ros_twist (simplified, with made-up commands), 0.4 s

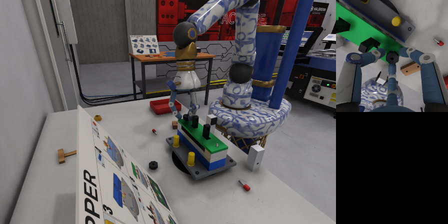R 490 50 122, 5 16 -99, -26 -95 -16, 32, tips 0 -24 147, 21 12 147, -20 12 147. Base. Camera 899 411 394, -60 -67 -44, -75 66 2

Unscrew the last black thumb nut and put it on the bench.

twist: {linear: {x: -0.002, y: 0.000, z: 0.000}, angular: {x: 0.10, y: 0.30, z: -1.98}}
gripper: {position: 0.025}
thumb: {thumb_x: 0.000, thumb_y: 0.008, thumb_z: 0.000}
index: {index_x: -0.010, index_y: -0.006, index_z: -0.003}
middle: {middle_x: 0.007, middle_y: -0.006, middle_z: 0.000}
cmd_vel: {linear: {x: 0.000, y: 0.000}, angular: {z: 0.000}}
